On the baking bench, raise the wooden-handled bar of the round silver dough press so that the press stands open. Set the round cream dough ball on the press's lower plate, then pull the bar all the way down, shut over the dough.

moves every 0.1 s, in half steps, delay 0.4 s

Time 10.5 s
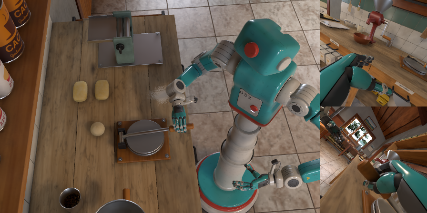C557 R516785409513570430497430429010t510518582i514540584m503537583r492539581l482545572e541784488 L563786365423525559561498579064t510508581i514431582m503430583r492430580l481431568e646755371

R478444501493506474500t504532483i499480490m501493496r501494498
R471436501491508469500t504530484r501494498l500498499
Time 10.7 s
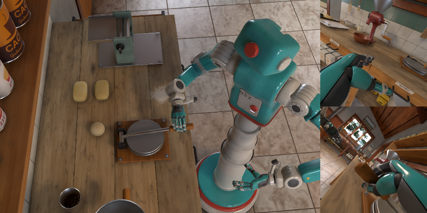C557 R516784409515569429494429429013t510514583i514538583m503536583r492539580l482544572e540784488 L563786365423525559561498579064t510508581i514431582m503430583r492430580l481431568e646755371

R467434500491508466500l500497499
R460432501491510466500
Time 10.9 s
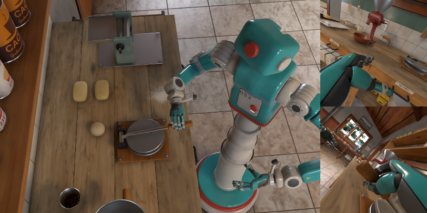C557 R515779409519566428488428431007t510520582i513537583m502536583r491539580l482544572e539784488 L563786365423525559561498579064t510508581i514431582m503430583r492430580l481431568e646755371

R455434500492510464500
R453438499492512464500
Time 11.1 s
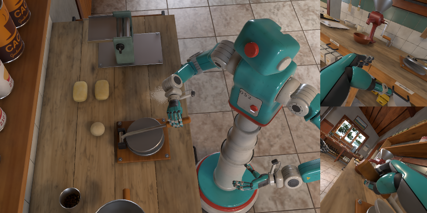C557 R512773409524562425480428433005t510521582i514537583m503535582r492539580l482544572e536783487 L563786365423525559561498579064t510508581i514431582m503430583r492430580l481431568e646755371

R449442499493514465500
R444448498493514465500r500494497
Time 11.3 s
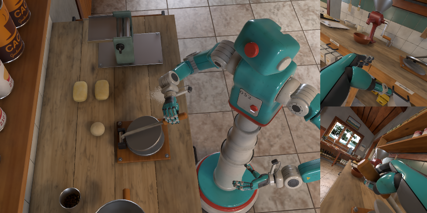C557 R509766409529556423469429437005t510521582i514537583m504535582r492538580l482544572e532782486 L563786365423525559561498579064t510508581i514431582m503430583r492430580l481431568e646755371

R442452499494514464500t503528485i498480489m499495498l501497500
R439456500496514465500
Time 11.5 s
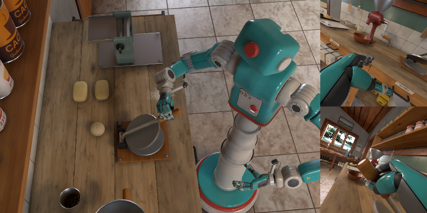C557 R505761408532552421460432439005t510521581i514537583m504535582r492538581l482544572e527779485 L563786365423525559561498579064t510508581i514431582m503430583r492430580l481431568e646755371

R434460499498514466500
R432464500498516466500i498482491m500497499l501497499
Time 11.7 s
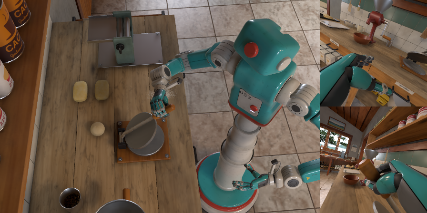C557 R499753407535544417446437444003t510522581i514536583m504534582r492538580l482544572e523777484 L563786365423525559561498579064t510508581i514431582m503430583r492430580l481431568e646755371

R430470499501516465500
R429474501501516465500
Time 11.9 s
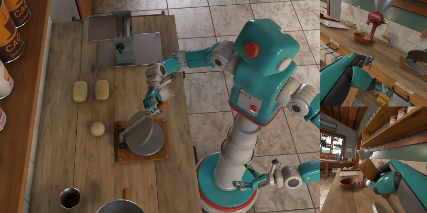C557 R493748407537538415436444447002t510522581i514535582m503534581r491537580l482544572e519774483 L563786365423525559561498579064t510508581i514431582m503430583r492430580l481431568e646755371

R429480501502516466500t503525487i498481490r501495498
R430486499504514467500
